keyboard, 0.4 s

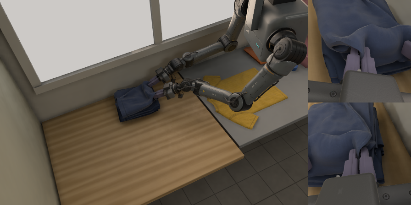R -138 1256 1334, -85 38 -36, -39 0 92, 7. L -106 1256 1232, -93 38 4, 4 0 100, 6. Base. Camera 1355, -6 73 68, 100 9 0

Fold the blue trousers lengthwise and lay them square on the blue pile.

R> d1 f2 w2 e1 z4 L> d2 f1 s2 z4
